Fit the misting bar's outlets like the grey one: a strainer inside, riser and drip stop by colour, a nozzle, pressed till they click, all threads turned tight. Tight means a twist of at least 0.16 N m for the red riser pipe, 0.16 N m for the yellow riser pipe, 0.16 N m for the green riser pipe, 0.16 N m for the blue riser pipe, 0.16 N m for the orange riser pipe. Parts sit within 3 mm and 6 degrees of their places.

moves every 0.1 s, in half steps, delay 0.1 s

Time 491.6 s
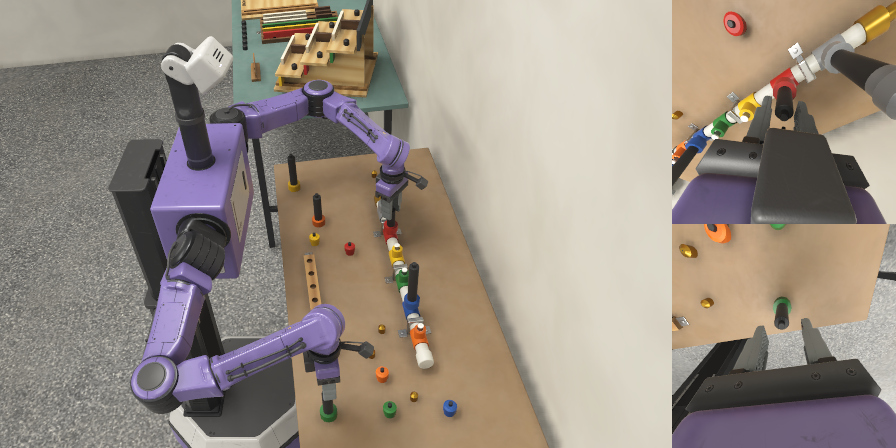C544 R484803432500600500515500401047e405759408 L528803574500600499555501584034e476747641

R500500500500498500500 L500500500500498500500
L500500500500524500500
L500500500500538500500
L500500500500542500500e500514500
L500500500500536500500
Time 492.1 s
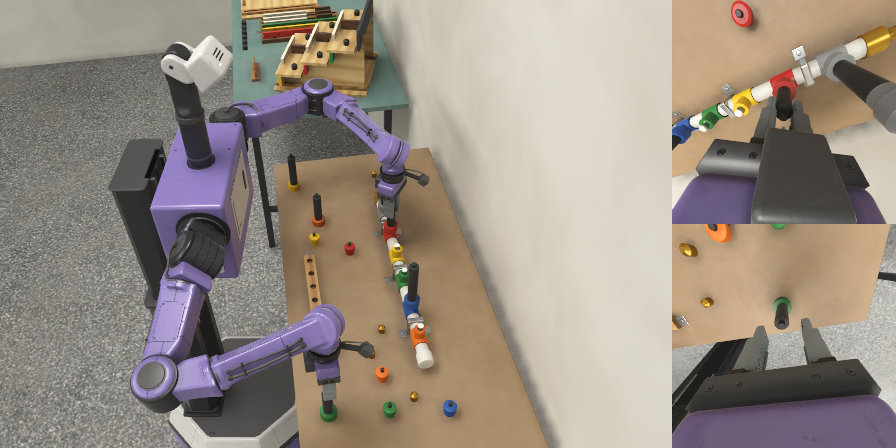C544 R484803432500600500515500401047e405759408 L528803574500600500549500587023e476746641

L500500500500528500500
L500500500500500500500
hold
hold
hold
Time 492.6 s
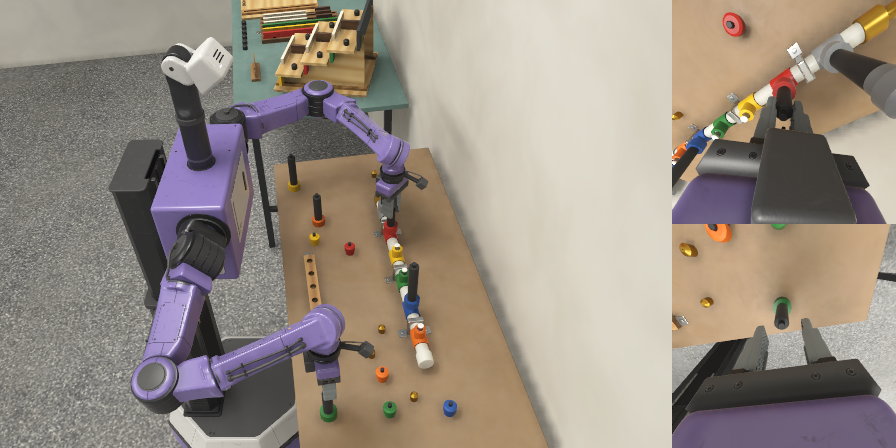C544 R484803432500600500516500401047e405760408 L528803574500600500560500580023e476747641

hold
R495518503 L500500500500496500525
R489534507
R489556507
R493566504
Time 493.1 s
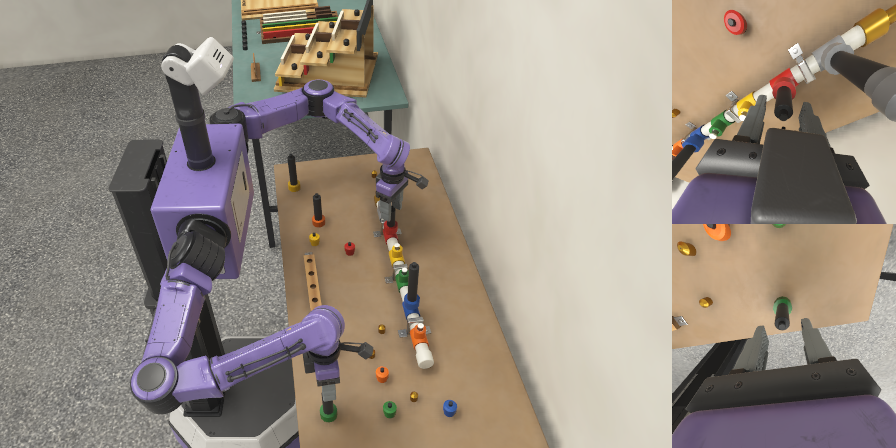C544 R484805432500600500515500401047e404761408 L528804574500600500558500581048e476747641

R496562501
R498548501
R500528500
hold
hold
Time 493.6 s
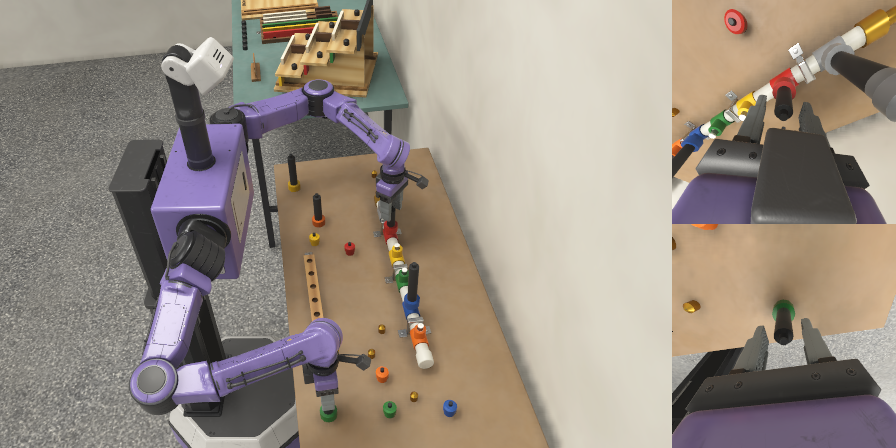C544 R483816433500600500516500401047e402763409 L528804574500600500558500582048e476747641

hold
R500500500500500500460
R500500500500500500460
R500500500500500500464
hold
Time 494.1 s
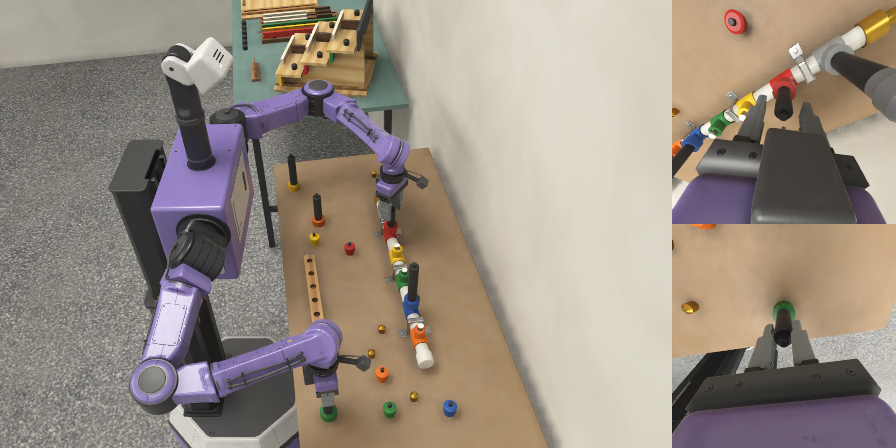C544 R483817433500600500515500401023e402763409 L528804574500600500558500582048e476747641

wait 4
R501482504500498500500 L498480501
R505466511500494500500 L495462503500494500500
R519450532500486500500 L487442507500468500500
R534448559500476500500 L478436512500434500500e486456518
R547446585500466500500 L469442516500398500500e479448524
R558448601500458500500 L464452520500374500500e474446527
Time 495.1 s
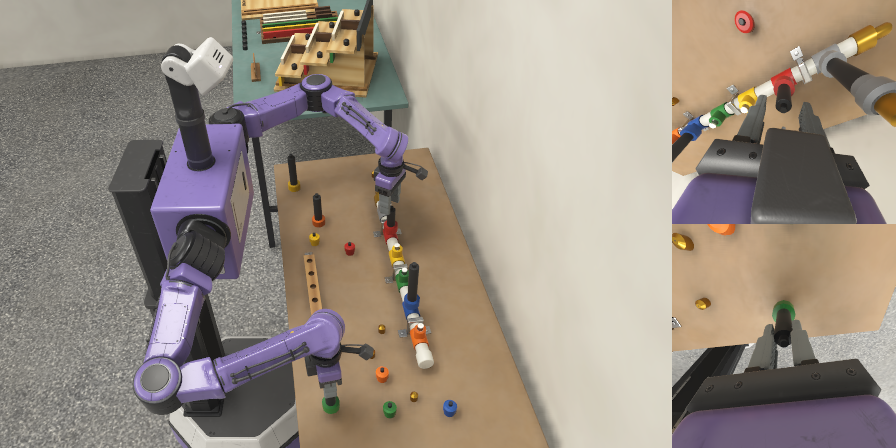C544 R485810437500600500522500402023e407759407 L526796575500600500546500589048e475742642

R559450606500452500500 L460466523500360500500e470446528
R559452606502450499500 L457474524500354500500e468452529
R557454605502450499500 L454482522501354502500e468456527
R556454603502450499500 L454488522501352502500e467458525
R556456601502450499500 L456492522499352502500e465460526
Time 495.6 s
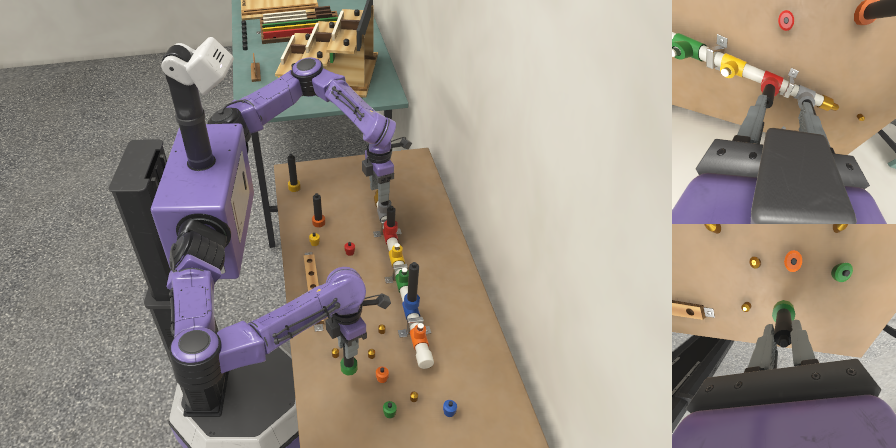C544 R497801457500600499551499414023e430735408 L518789579501600500456501590048e470732648

R555458599502450499500 L456494522500352500500e465462524
R555458597502450499500 L457496524500352500500e463466524
R555458597502450499500 L456498522500354500500e464466520
R555458597502450499500 L456498522499352502500e462468520
R555458597502450499500 L456496522499352502500e461468518
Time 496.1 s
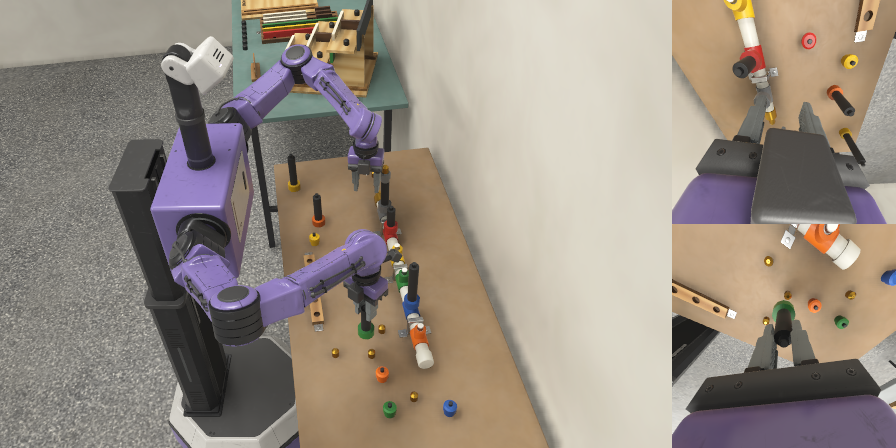C544 R508792476500600499577500437023e449720420 L509788583501600500400501508048e462725653

R553458598502450499500 L455496524501352502500e459470519
R555456599502450499500 L455498524500354500500e458472519
R556454601502450499500 L451498525500354500500e456476520
R559454605502450499500 L448500524500354500500e454478520
R560452608502450499500 L450512523499362502500e458486519
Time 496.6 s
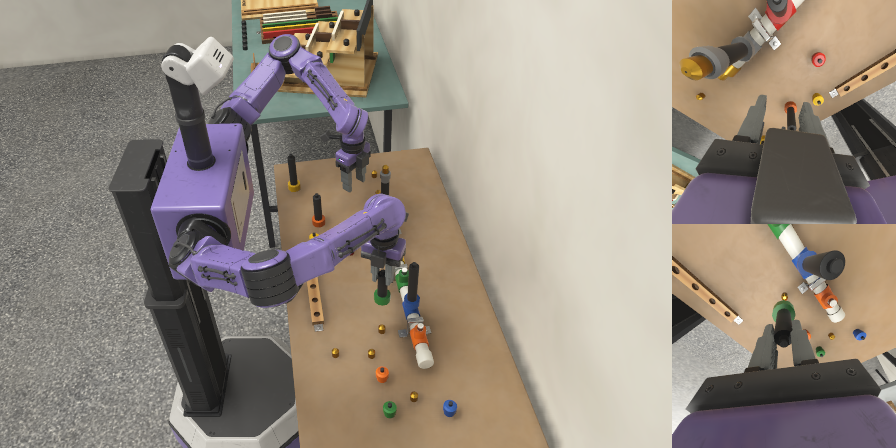C544 R519783496500600499594500467023e463712436 L500787588501600500441501419048e454719657

R562456612502450499500 L456524522499376502500e465494517
R563474614502452499500 L471532516501414502500
R559500606502458499500 L484532508500452500500
R546532579501470498500 L494524502
R529554548
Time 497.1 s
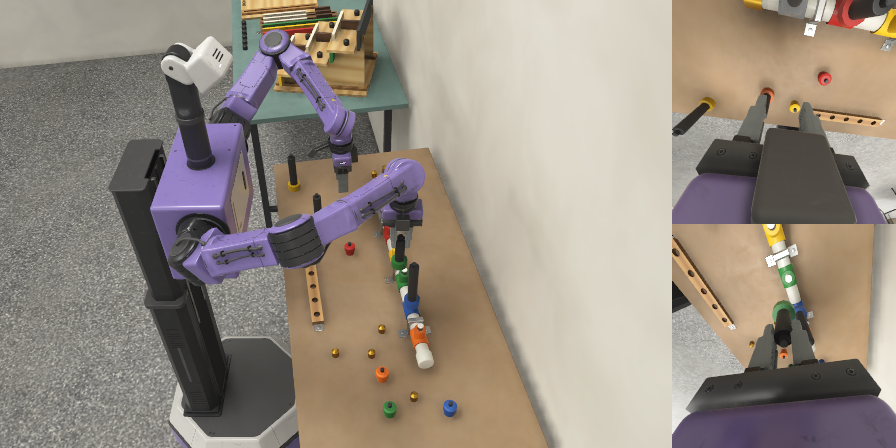C544 R531777518499600500600501500023e474711457 L492791592500600500513500401048e448717660

R514556521 L499504498
R506546507
R502532501
R500520500
R500512500
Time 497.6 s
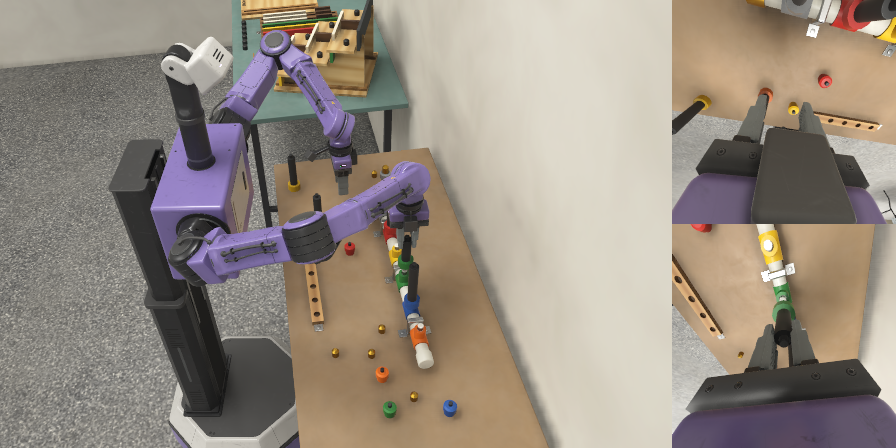C544 R534786524500600500600500507023e479716463 L492793592500600500515500401048e448717660

hold
hold
hold
hold
hold
R498508509
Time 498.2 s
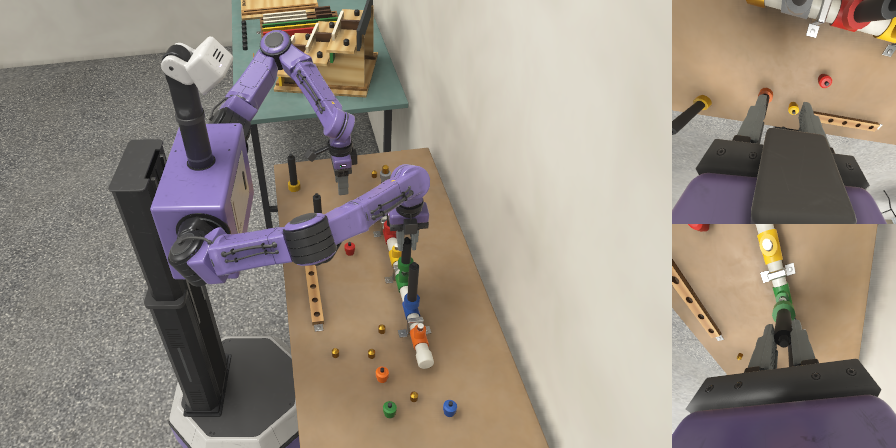C544 R534787524500600500600500507023e479717463 L492793592500600500515500401048e448717660

R498516515
R496532518
R497540513
R500542508
R501536502
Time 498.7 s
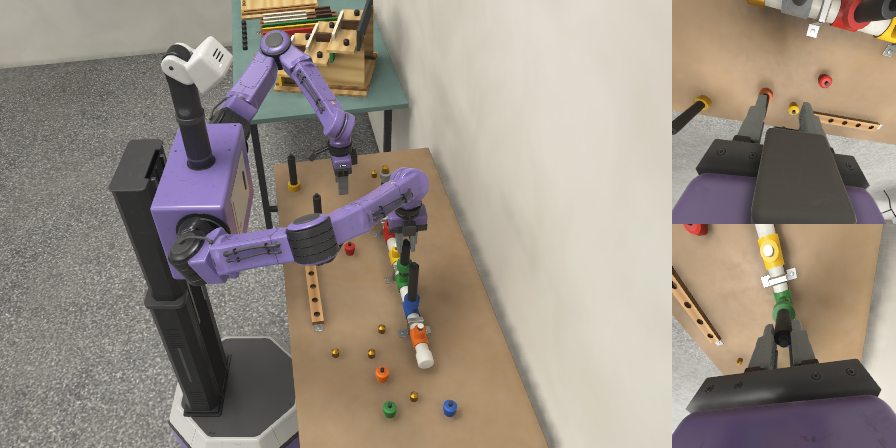C544 R534792527500600500600500507023e480719464 L492793592500600500515500401048e448717660

R500528500
R500522500500492500500
R500516500500454500500
R500512500500410500500
R500508500500376500500
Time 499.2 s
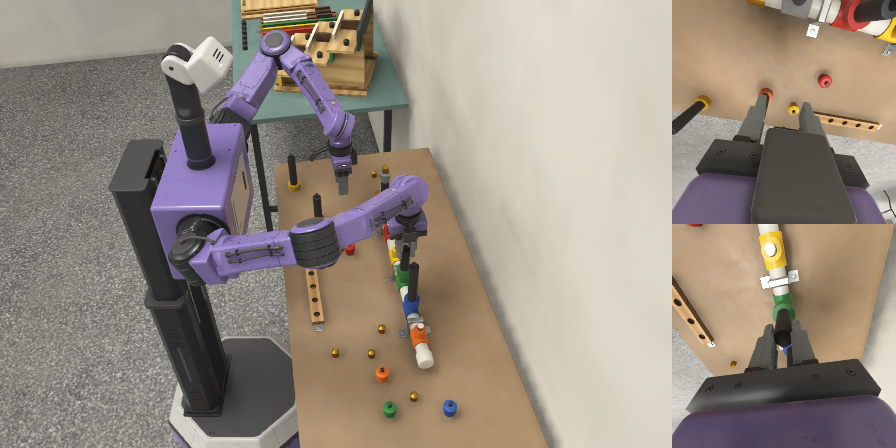C544 R534798527500600500598500519023e481722465 L492793592500600500515500401048e448717660

R500506500500362500500
R498506501500356500500
R498506501500362500500
R498504501498398501500
hold
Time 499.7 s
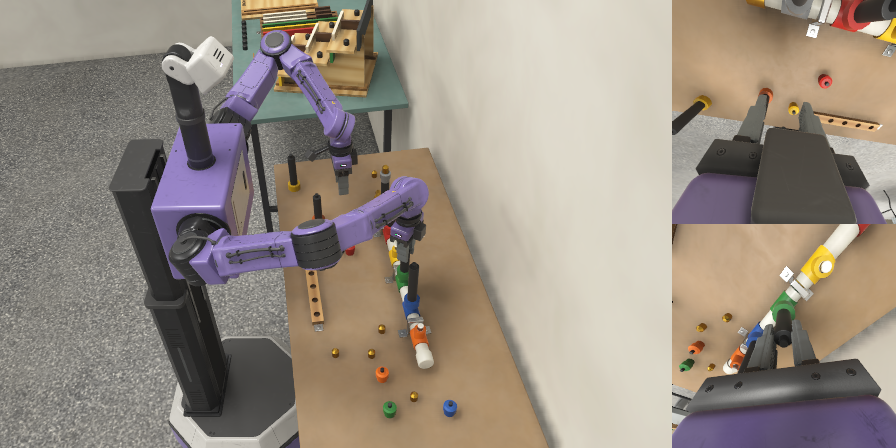C544 R534799527500600500544500590024e481723465 L492793592500600500515500401048e448717660

R499502498500474500500
R499502498
hold
hold
R499502498500542500500
R499504498500588500500
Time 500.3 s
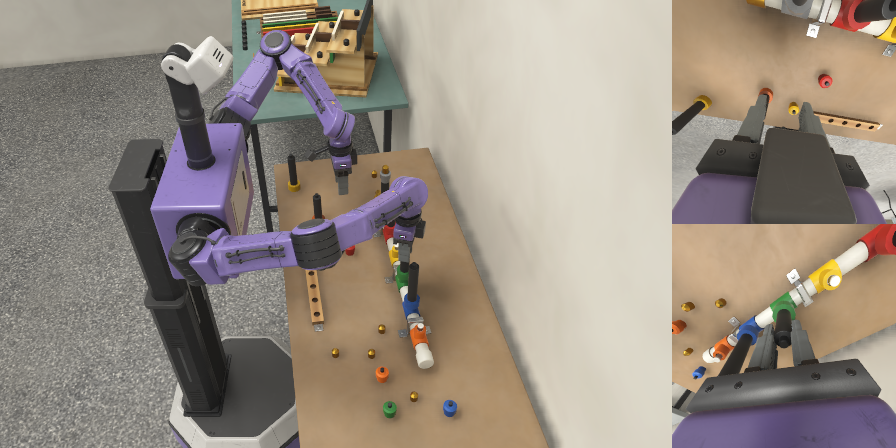C544 R534799527500600500528500596023e482723465 L492793592500600500515500401048e448717660

R499504498500628500500
R499504498500642500500
R499504498500648500500
R499504498500648500500
R499504498500650500500
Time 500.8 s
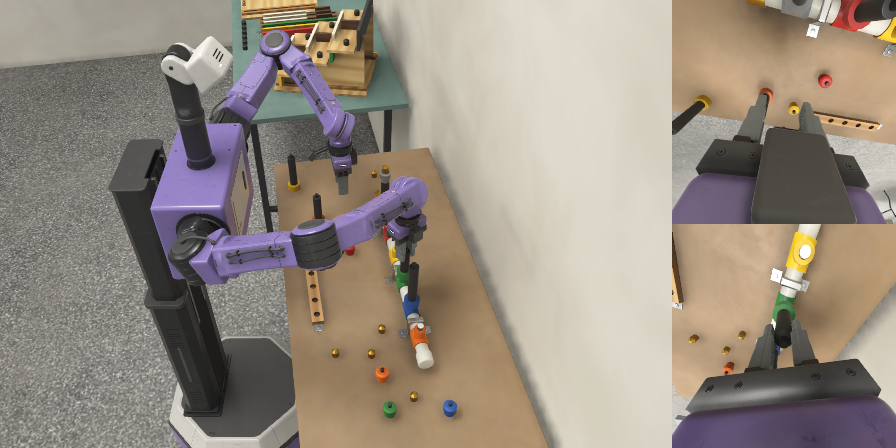C544 R534799527500600500586500551023e482723465 L492793592500600500515500401048e448717660

R499504498500648500500e499496502
R499504498500648500500
R499504498500648500500
R499504498500650500500
R499504498500650500500
